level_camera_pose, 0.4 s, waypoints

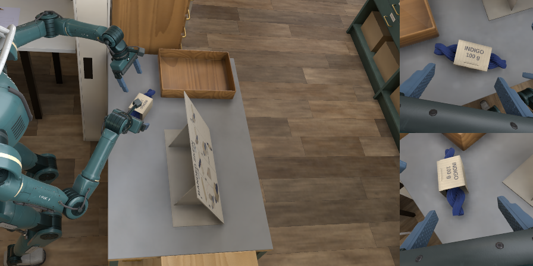R 5 1341 904, 28 74 61, 91 -1 -41, 100. L -18 1298 1062, 40 90 -17, -41 1 -91, 100. Base. Camera 1448, 16 83 54, 98 -19 0
R501835476528574561591499459100 L495825516540590483459501409100 B500500500

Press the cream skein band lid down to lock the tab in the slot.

done
